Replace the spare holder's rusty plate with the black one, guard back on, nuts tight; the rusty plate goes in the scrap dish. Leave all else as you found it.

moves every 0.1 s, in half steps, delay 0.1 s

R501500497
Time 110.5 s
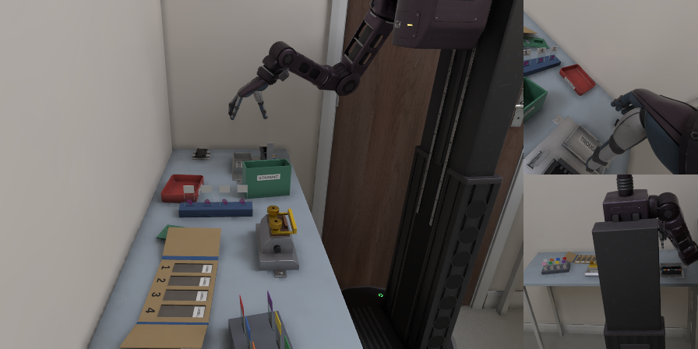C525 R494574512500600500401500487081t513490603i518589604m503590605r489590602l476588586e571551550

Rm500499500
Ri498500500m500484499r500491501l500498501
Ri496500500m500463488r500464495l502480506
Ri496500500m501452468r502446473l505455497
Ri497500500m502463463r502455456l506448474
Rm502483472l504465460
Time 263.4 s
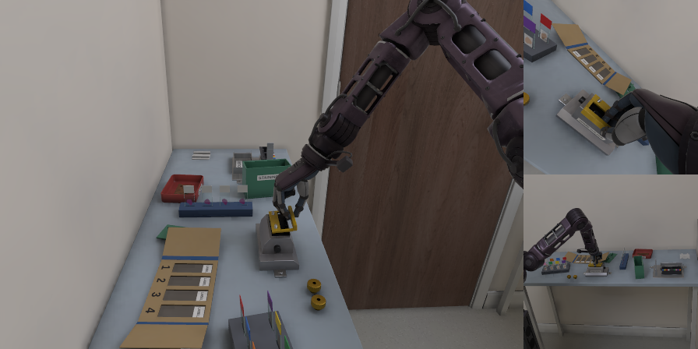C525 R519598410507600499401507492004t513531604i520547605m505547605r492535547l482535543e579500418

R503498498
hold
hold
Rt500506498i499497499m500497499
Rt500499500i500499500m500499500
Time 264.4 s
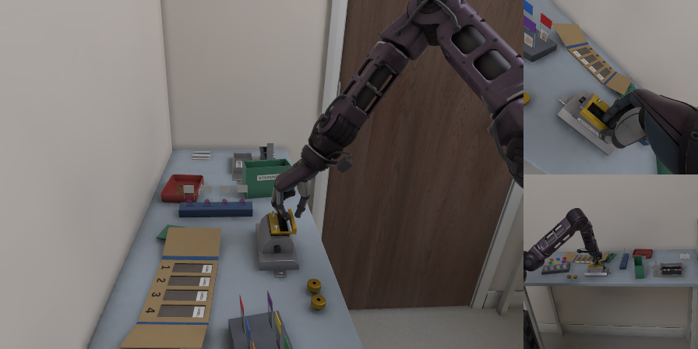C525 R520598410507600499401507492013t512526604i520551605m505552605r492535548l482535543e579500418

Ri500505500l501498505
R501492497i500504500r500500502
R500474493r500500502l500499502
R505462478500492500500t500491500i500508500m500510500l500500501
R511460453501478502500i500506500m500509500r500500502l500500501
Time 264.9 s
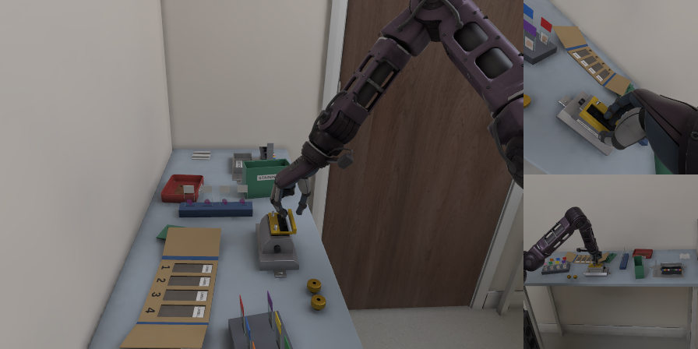C525 R520595410507600499401507492019t512524604i520557605m505555605r492534553l482533548e580498417

R519470425500464504500
R527484399500452507500r500500502l500500501
R531498387500444507500
R529510388500442507500
R524526405499452506500
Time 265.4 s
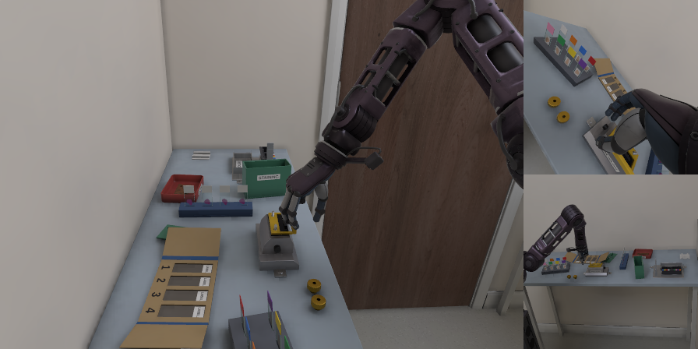C525 R525591389503600501410503457035t512516604i520563605m505563605r492534555l482533550e583494415

R517550433498470504500
R509560461
R504556483498496501500
R501536494
R501518497
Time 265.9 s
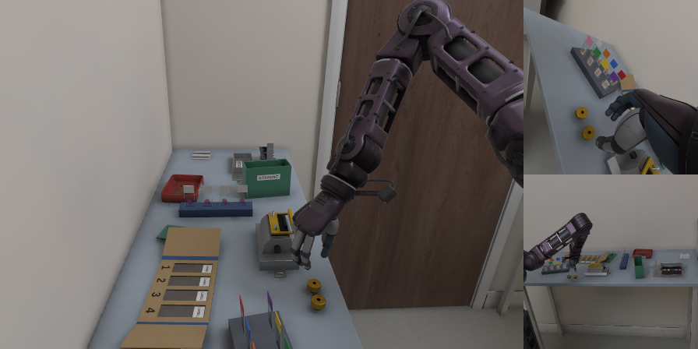C525 R528602377500600500419500441035t512516604i520563605m505563605r492534555l482533550e577507422

hold
hold
hold
R503518498
R504536495e490536514
R504546495e486546516
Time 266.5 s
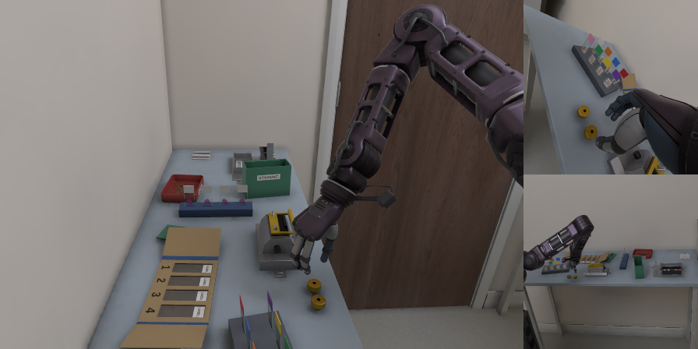C525 R528604377500600500419500441035t512516604i520563605m505563605r492534555l482533550e576511424

R502542496t500506500i500495500m500494500
R502536496t500512500i500489500m500488500
R502530499i500489500
R502518499t501504499i500499500m500498499
Rt501508497i499499499m500498498r500500498l501500499
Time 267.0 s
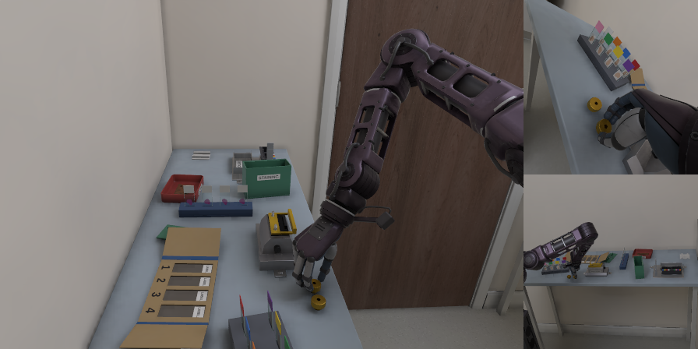C525 R529614376500600500419500441020t512523605i520556605m505555606r492534555l482533550e573521427

R499504498t502515495i499496498m500496497l501500498
R499502498i499494498r500500497
Ri499493498m500494498l500500498
R501490497r500500498l500500498
R499474498r500500498
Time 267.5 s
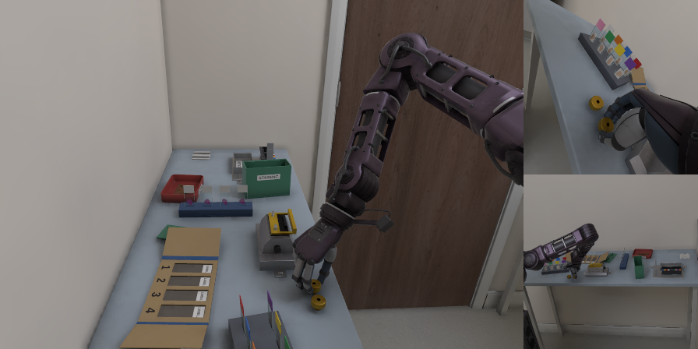C525 R529615376500600500419500441019t513524604i520556605m505555604r492534553l482533548e573522427

R499448498t501513497r500500498l500500498
R501422497
R501404497r500500498l500501498
R500398500
R492408514500490500500
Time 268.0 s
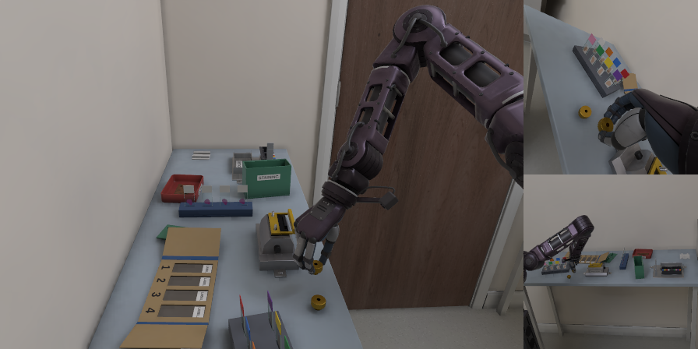C525 R528602376500600500419500441019t513524604i520556605m505555605r492534550l482534545e577507422

R482430535500474500500t500513496r500501498l500501498
R466456563500450500500
R456482588500430500500e471516502
R449500607501418497500e448552523
R447508615501412497500r499501499e432578528
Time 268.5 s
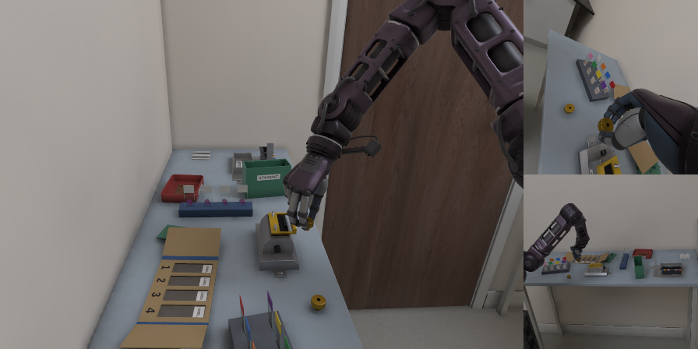C525 R523586388499600500440499420019t512525604i520556605m505555605r492535547l482535543e579494413

R450508609502416499500e424584519
R456506593500428500500
R469508568500448500500
R481516542500468500500
R491516520501484502500
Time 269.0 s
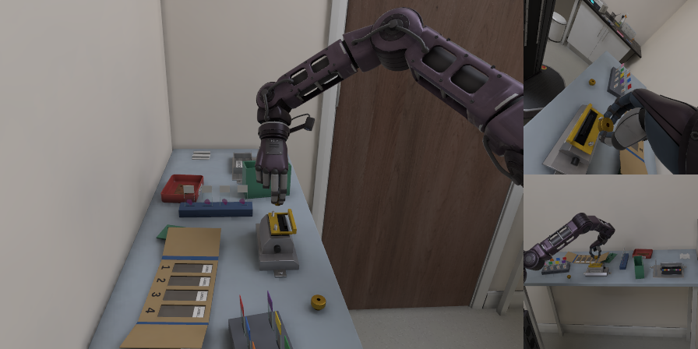C525 R511588412500600499500499400019t512525604i520556605m505555605r491536547l482535543e563513417

hold
hold
hold
R502508499t502515495i499492498r500501500
R500518500t502519493i499490497m500492497
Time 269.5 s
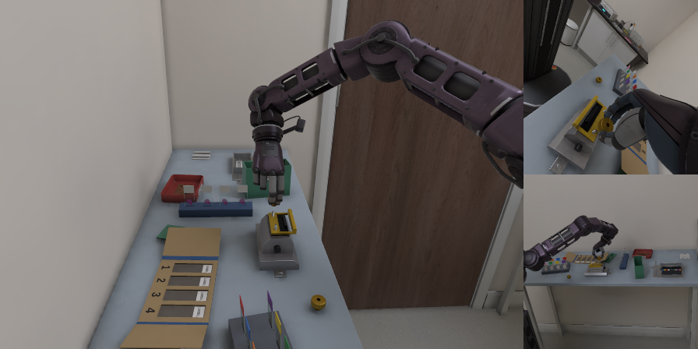C525 R510591415500600500507500400019t512525604i520556605m505555605r491536547l482535543e560516417

R500522500m500491497
R502516499t502520493i499489497m500490497
R501512497
R501510497
R501510497
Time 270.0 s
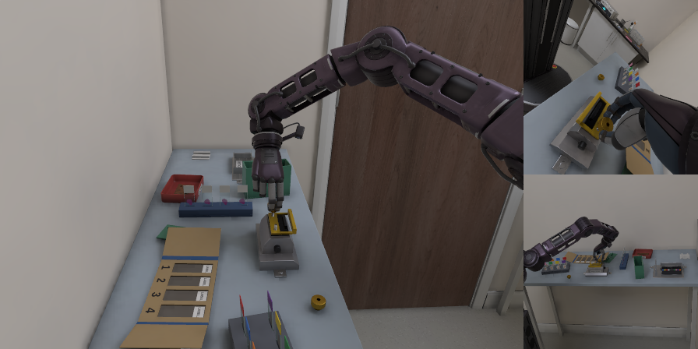C525 R510595415500600500507500400018t512525604i521556605m505556605r491536547l482535543e559519417

R503510498
R503506498
hold
hold
R501504497502550499500
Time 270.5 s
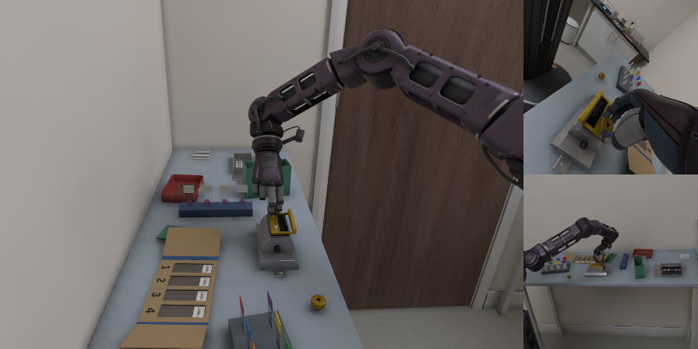C525 R510597415500600500507500400018t512525604i521556605m505555605r491536547l482535543e558520417

R501504497502600499500
R502504496500630500500
R501504497498632501500e568444512
R500504496498634501500t503521492
R499504498500636500500
